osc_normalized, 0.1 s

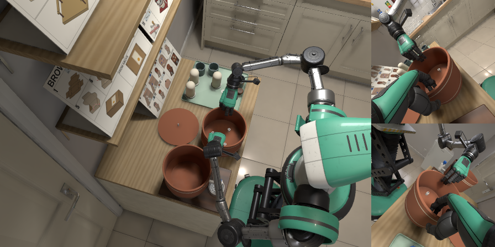R 394 -310 131, -1 0 -100, 2 100 0, 26, tips 14 27 124, 24 67 126, 6 67 125, -10 40 66, -22 39 59. L 398 -98 133, 0 -1 -100, 1 100 -1, 26, tips 15 -26 125, 24 -67 126, 6 -68 125, -10 -40 66, -21 -39 60. Base. Camera 382 484 1556, 13 -42 -90, -96 -29 0

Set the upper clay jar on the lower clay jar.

[0.000, 0.000, 0.000, 0.000, 0.000, 0.000, 0.53, 0.005, 0.014, 0.000, 0.000, -0.020, 0.000, 0.000, -0.022, 0.000, 0.000, 0.000, 0.000, 0.000, 0.000, 0.000, 0.000, 0.000, 0.000, 0.000, 0.000, 0.000, 0.54, -0.001, -0.025, 0.000, -0.001, 0.017, 0.000, 0.000, 0.013, 0.006, 0.000, 0.000, 0.000, 0.000, 0.000, 0.000, 0.000, 0.000, 0.000]
